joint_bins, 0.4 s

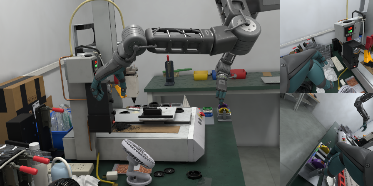R joints 42 51 -111 68 -28 41 24, 283 -297 66, 12 18 -98, -46 88 10, 11, tips 15 27 125, 16 63 126, 7 45 66, -10 42 59. L joints -40 30 63 94 78 -66 -17, 230 690 367, 16 -29 -94, -88 -48 0, 60, tips 15 -9 125, 21 -84 125, 5 -84 125, -13 -85 122. Torso joints 621. Base. Camera -522 1489 629, 60 -76 -24, -79 -61 -7

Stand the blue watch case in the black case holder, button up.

137 139 124 147 121 124 137 27 127 130 128 128 128 128 128 128 130 128 128 130 128 128 128 128 128 128 128 159 128 128 128 128 128 128 128 128 128 128 128 128 128 128 128 128
